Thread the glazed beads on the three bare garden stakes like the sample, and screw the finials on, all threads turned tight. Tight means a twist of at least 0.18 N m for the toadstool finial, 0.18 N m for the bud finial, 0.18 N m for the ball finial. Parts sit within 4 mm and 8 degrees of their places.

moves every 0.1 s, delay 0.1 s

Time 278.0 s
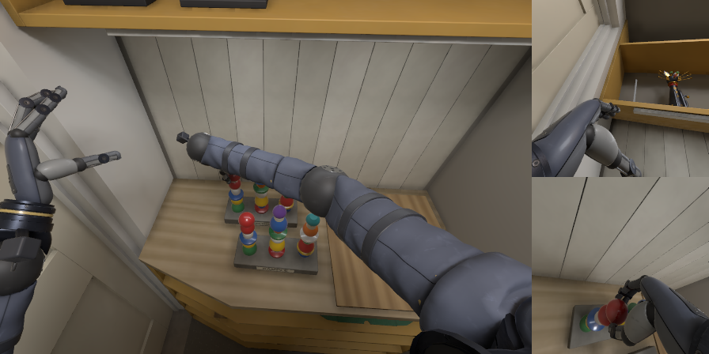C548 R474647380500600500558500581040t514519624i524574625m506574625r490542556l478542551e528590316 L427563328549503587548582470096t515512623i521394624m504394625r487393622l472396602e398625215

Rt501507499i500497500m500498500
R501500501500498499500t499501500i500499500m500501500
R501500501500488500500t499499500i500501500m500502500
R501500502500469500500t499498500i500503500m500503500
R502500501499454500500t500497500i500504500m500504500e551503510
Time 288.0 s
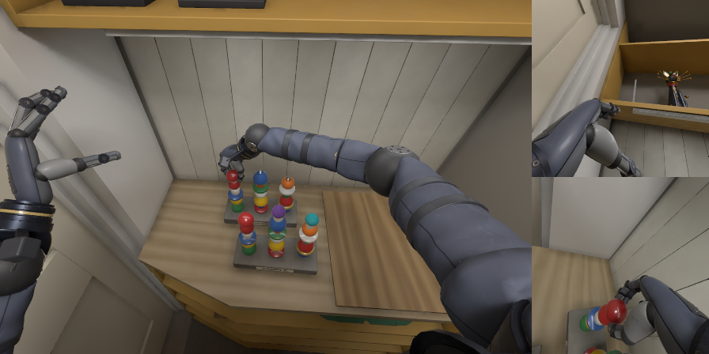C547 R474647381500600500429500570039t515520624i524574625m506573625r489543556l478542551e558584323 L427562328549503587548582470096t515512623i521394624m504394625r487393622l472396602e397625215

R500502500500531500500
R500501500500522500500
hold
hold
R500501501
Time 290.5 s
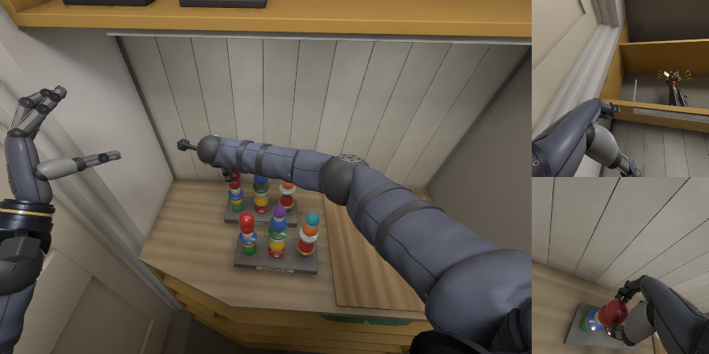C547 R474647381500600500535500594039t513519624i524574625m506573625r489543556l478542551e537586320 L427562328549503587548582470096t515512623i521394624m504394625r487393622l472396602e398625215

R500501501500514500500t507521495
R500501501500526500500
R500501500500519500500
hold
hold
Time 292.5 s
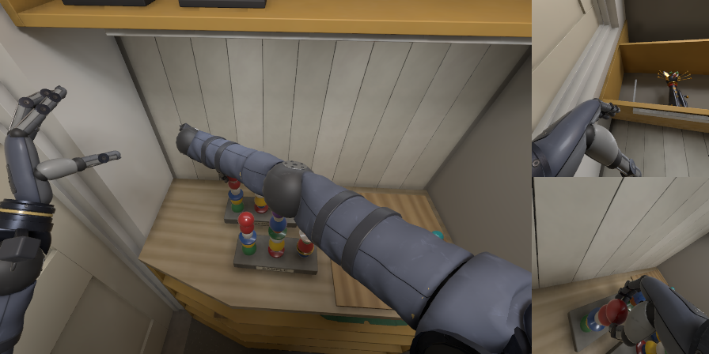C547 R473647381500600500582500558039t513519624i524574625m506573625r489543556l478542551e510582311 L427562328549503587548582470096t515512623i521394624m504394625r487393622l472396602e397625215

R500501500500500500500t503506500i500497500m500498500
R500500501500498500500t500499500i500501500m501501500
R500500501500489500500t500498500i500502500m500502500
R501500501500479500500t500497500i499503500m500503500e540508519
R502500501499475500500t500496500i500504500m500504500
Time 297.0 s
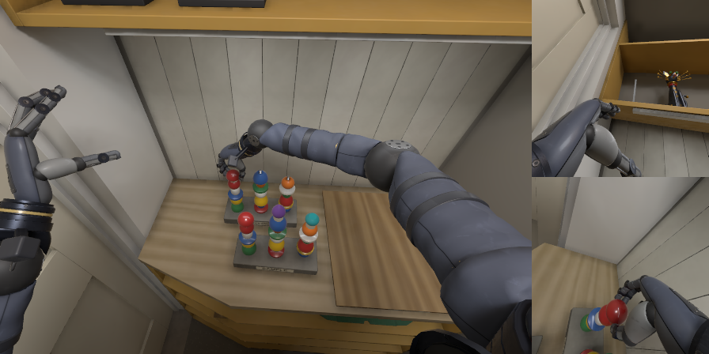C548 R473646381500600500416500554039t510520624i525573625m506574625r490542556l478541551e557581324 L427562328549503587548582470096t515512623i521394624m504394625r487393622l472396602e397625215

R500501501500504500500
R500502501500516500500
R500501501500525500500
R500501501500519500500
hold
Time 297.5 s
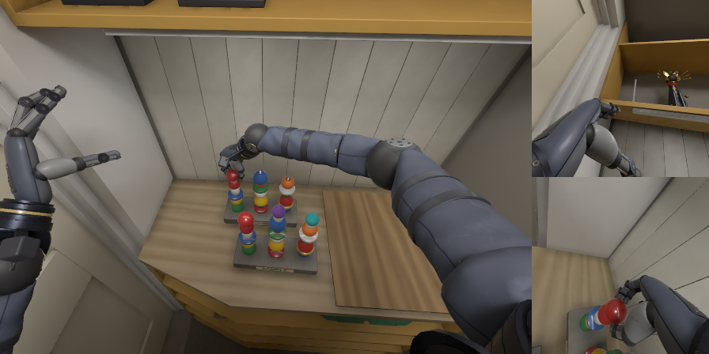C548 R474646381500600500430500571038t512520624i524574625m506572625r489543556l478541551e558580324 L427562328549503587548582470096t515512623i521394624m504394625r487393622l472396602e397625215

Ri497489498
hold
Rt511515497i498491498m500494498
R498501499t504505500i500497500m500498500
R499500499500502500500t500499500i500501500m500501500
R501495499500504500500t501498500i500502500m500502500
R505487501500506500500t501497500i500504500m500503500
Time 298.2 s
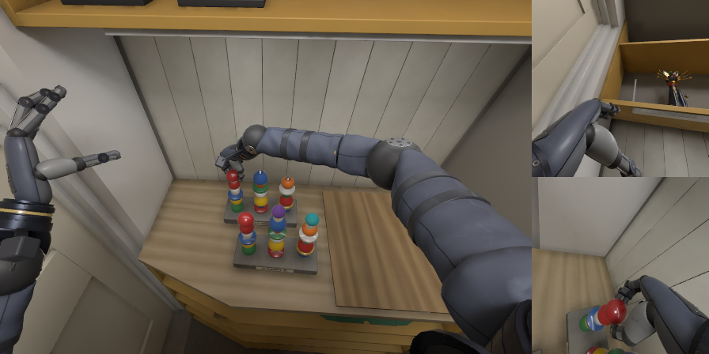C548 R474646381500600500432500573040t510519624i524575625m506573625r489543556l478541551e558580324 L427562328549503587548582470096t515512623i521394624m504394625r487393622l472396602e397625215

R515478503500510500500t501496500i500504500m500503500
R526475504500514499500t502493500i500506500m500508500r500499504l500499504e520483502
R535477503500516500500l500499503
R541480502500517500500t502496500r500498507l501498506
R545485500500518500500r500499503l501500503
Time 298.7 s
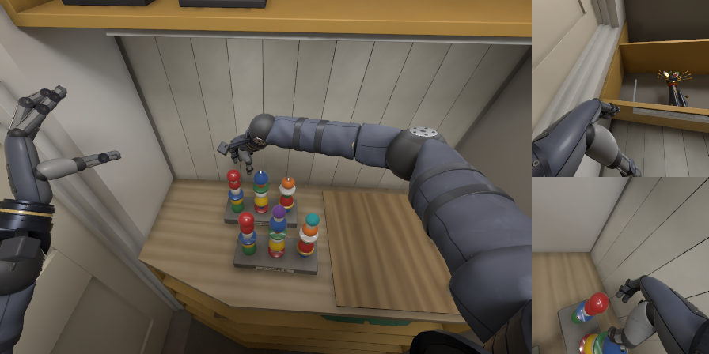C548 R484636382500600500449500586054t513512624i524582625m506581625r490542559l478541554e568574324 L427562328549503587548582470096t515512623i521394624m504394625r487393622l472396602e397625215

R547489499500519500500t501499500r500500502l500500503
R548493498500519499500r500500502l500500502
R548496497500518499500e529494490
R548499496499518500500r500500502e529495488
R549500496499518500500r500500502l501500501e528495487
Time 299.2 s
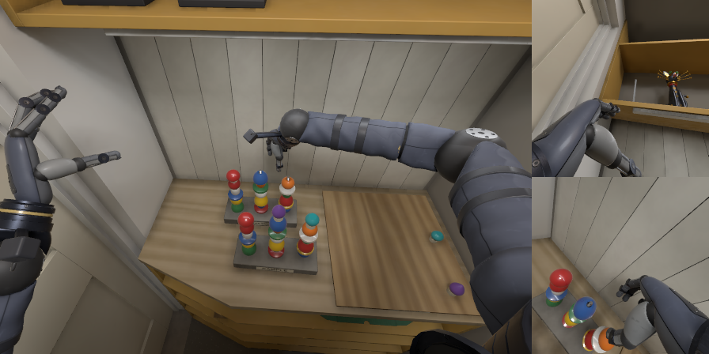C548 R510631382500600501482499598057t514511624i524583625m506583625r490541564l478540558e586571319 L427562328549503587548582470096t515512623i521394624m504394625r487393622l472396602e397625215

R549502495500518499500
R549503494500518499500
R549504493500519500500
R549505492499519500500
R549507492499518500500
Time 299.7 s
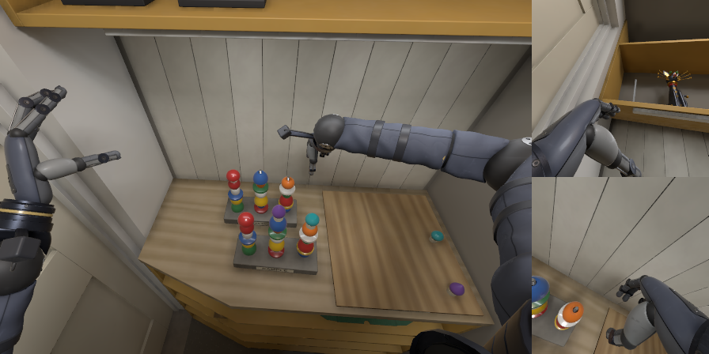C548 R541632378500600500522500598057t514511624i524583625m506583625r490541565l479540559e604570308 L427562328549503587548582470096t515512623i521394624m504394625r487393622l472396602e397625215

R549508492500518500500e520498483
R549509491500518499500e519496483
R549510490500518499500e518496483
R550512489500518500500
R550512490500519500500
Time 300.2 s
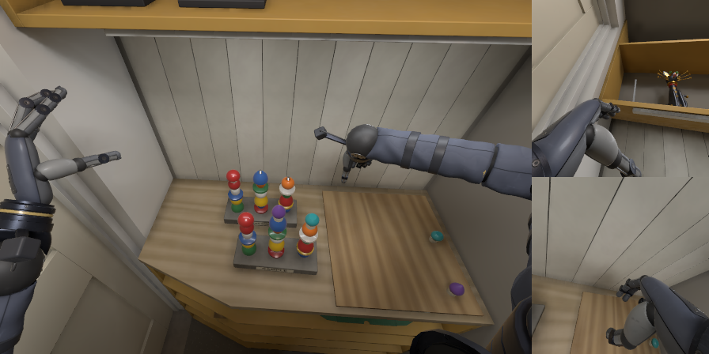C548 R565636373500600500551500586057t514511624i524583625m506583625r490541565l479540559e613569300 L427562328549503587548582470096t515512623i521394624m504394625r487393622l472396602e397625215

R550512489499519500500
R549514488499518500500
R549515488500518499500
R549517488500518499500
R548518487500518500500
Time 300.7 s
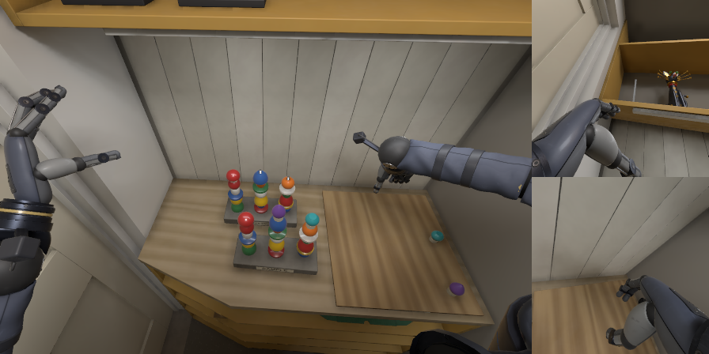C548 R593644367500600500578500563057t514511624i524583625m506583625r490541565l479540559e620569291 L427562328549503587548582470096t515512623i521394624m504394625r487393622l472396602e397625215

R547518486500517500500
R547519486500517500500
R547521486500517500500e503499495
R545524486500517499500
R544525486500517499500
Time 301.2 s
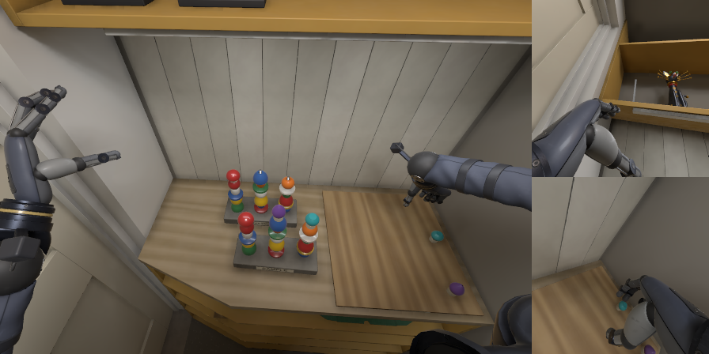C548 R622656359500600500595500530057t514511624i524583625m506583625r490541565l479540559e624569285 L427562328549503587548582470096t515512623i521394624m504394625r487393622l472396602e397625215

R542528486500516500500
R539530487500516500500
R534531487500515500500
R529531489500513500500
R520529493500510499500
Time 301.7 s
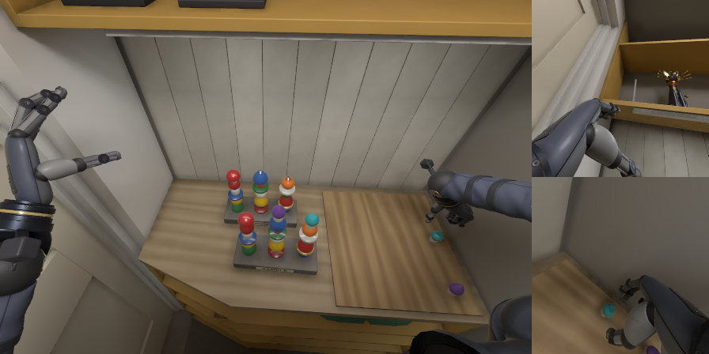C548 R642671352499600500600501502057t514511624i524583625m506583625r490541565l479540559e622575286 L427563328549503587548582470096t515512623i521394624m504394625r487393622l472396602e397625215

R511525496500507499500
R505517498500504499500
R502510499
R501504500500500500500
R501501499
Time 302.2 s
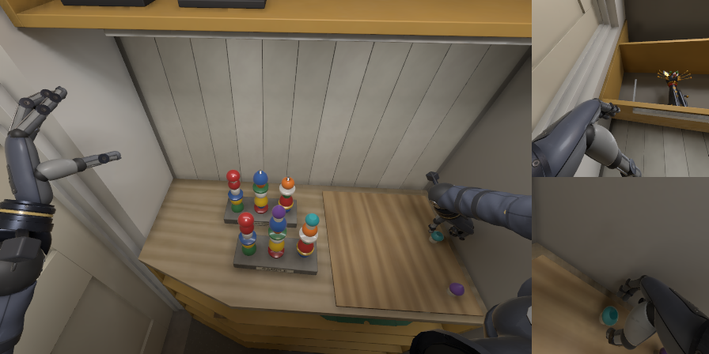C548 R649683349500600500600500491057t514511624i524583625m506583625r490541565l479540559e617583290 L427563328549503587548582470096t515512623i521394624m504394625r487393622l472396602e397625215

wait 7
R499500500
hold
hold
hold
hold
hold
Re502506494
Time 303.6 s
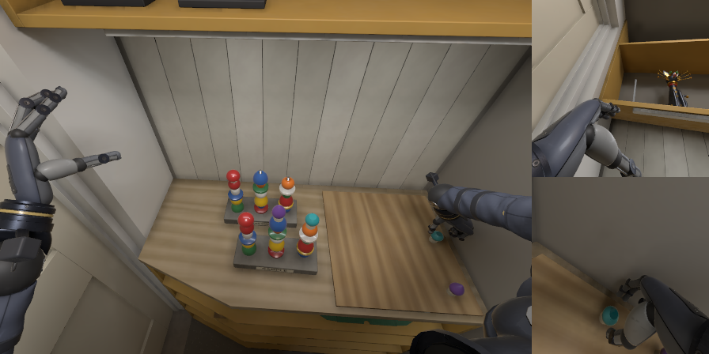C548 R649684349500600500600500491057t514511624i524583625m506583625r490541565l479540559e616583290 L427563328549503587548582470096t515512623i521394624m504394625r487393622l472396602e397625215

Re502510490
Re501510492
Re500509492
Re500510492
Re500510492
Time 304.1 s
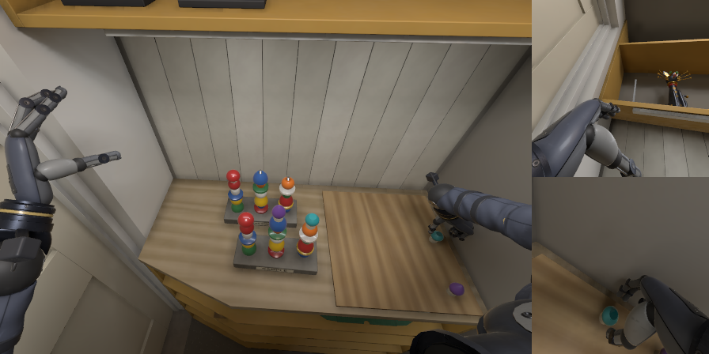C548 R649684349500600500600500491057t514511624i524583625m506583625r490541565l479540559e617588287 L427563328549503587548582470096t515512623i521394624m504394625r487393622l472396602e397625215

Re500510492
Re499511492
Re498511493
Re497512493
Re497512493
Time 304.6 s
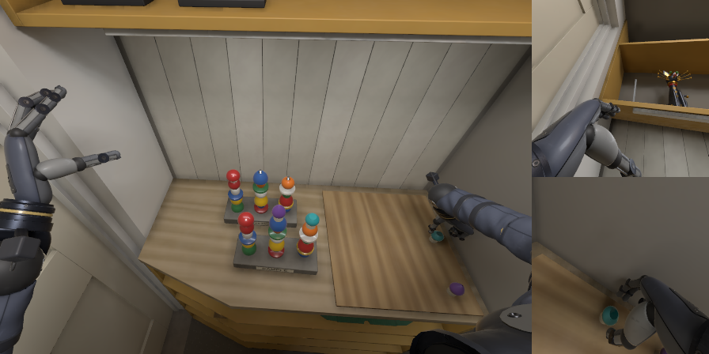C548 R649683349500600500600500491057t514511624i524583625m506583625r490541565l479540559e617593282 L427562328549503587548582470096t515512623i521394624m504394625r487393622l472396602e397625215

Re496512493
hold
hold
hold
R499504500t501506500i499495500m500495500
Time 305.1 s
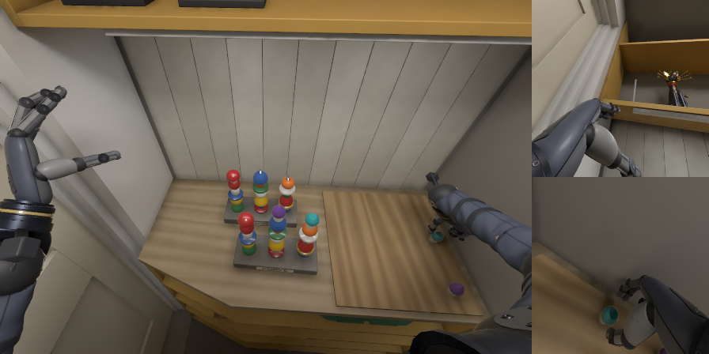C548 R649683349500600500600500491057t514511624i524583625m506583625r490541565l479540559e615598280 L427562328549503587548582470096t515512623i521394624m504394625r487393622l472396602e397625215

R499508499
R499511499i500495500m500495500
R500512499t500504500i500495500m500495500
R499510500t500504500i500495500m500495500
R500506500i500495500m500495500
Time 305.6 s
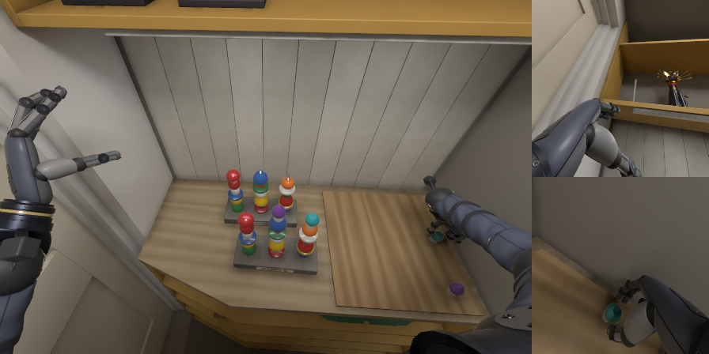C548 R648688349500600500600500491045t515517624i524577625m506577625r490541565l479540559e613600281 L427562328549503587548582470096t515512623i521394624m504394625r487393622l472396602e397625215

R500503500t500503500i500496500m500495500
Rt500503500i500496500m500495500
Ri500496500m500495500
Rt500503500i500496500m500495500
R500500500t500500501i500501500m501500500
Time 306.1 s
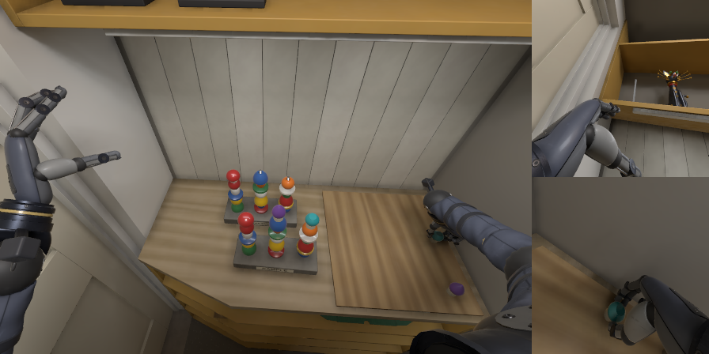C548 R648690349500600500600500491034t515520624i524570625m506569625r490541565l479540559e612602282 L427562328549503587548582470096t515512623i521394624m504394625r487393622l472396602e397625215

R500501500t500505499i500499499m500499499
Rt501510498i499497499m500497498r500500497l500500498
Rt501512498i499495499m500495498
R500495500500498500500t501510498r500500497l501500497
R499489501500495500500i500494499m500494499r500500497
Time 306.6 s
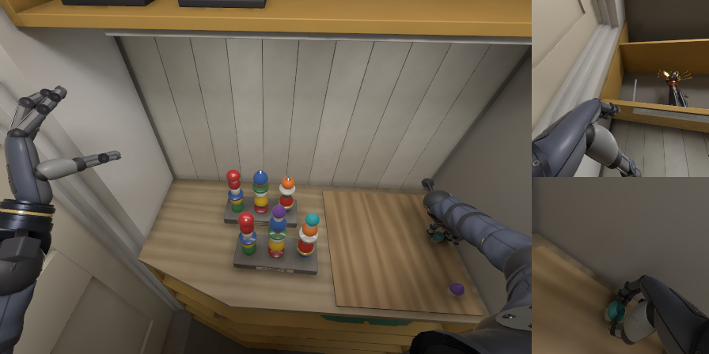C548 R648690349500600500600500491031t515523624i523570625m506568625r490541563l478540557e611602282 L427562328549503587548582470096t515512623i521394624m504394625r487393622l472396602e397625215

R496482504500490500500l501501498
R491477506500486500500t500510498r500500497l500500498
R486475509500484500500l500500498
R482475512500483500500r500501497l500500498
R479476514500482501500
